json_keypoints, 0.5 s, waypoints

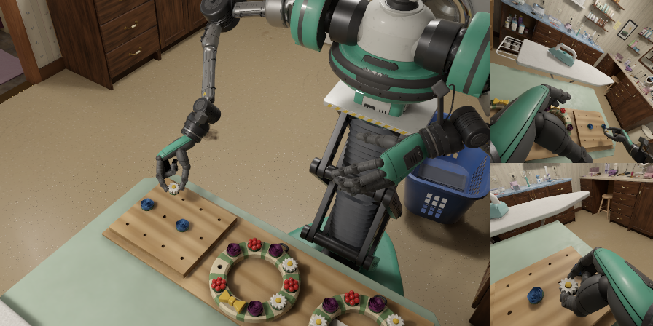R 490 -355 91, 53 44 -73, 64 -77 0, 14, tips 15 26 124, 16 65 125, 7 44 65, -10 41 57, -21 40 52. L 432 76 374, -2 -90 -44, -99 -3 12, 96, tips 15 12 123, 21 -106 124, 4 -106 125, -13 -107 122, -28 -104 102. Camera 1141 282 1021, -61 -39 -69, -54 84 1
{"right": {"points": [426.4, -407.4, 178.6, 478.9, -341.7, 91.3, 500.5, -367.6, 91.4], "thumb": [15.3, 25.6, 123.7], "index": [15.8, 64.7, 124.7], "middle": [6.6, 43.9, 64.6], "ring": [-9.7, 41.1, 57.3], "little": [-21.2, 39.7, 52.3]}, "left": {"points": [434.3, 184.0, 426.8, 374.1, 74.1, 381.5, 489.1, 78.1, 367.3], "thumb": [15.0, 12.0, 123.1], "index": [21.1, -105.6, 124.2], "middle": [4.0, -106.2, 125.3], "ring": [-12.6, -106.9, 121.5], "little": [-28.1, -104.4, 102.2]}}

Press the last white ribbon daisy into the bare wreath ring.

{"right": {"points": [481.7, -291.6, 178.7, 537.3, -231.1, 90.7, 550.5, -246.5, 90.8], "thumb": [17.3, 39.7, 120.7], "index": [17.3, 52.3, 120.8], "middle": [6.6, 44.4, 63.5], "ring": [-10.7, 42.1, 56.4], "little": [-21.2, 40.8, 51.5]}, "left": {"points": [434.5, 183.2, 427.2, 374.5, 73.1, 381.8, 489.6, 77.3, 367.9]}}
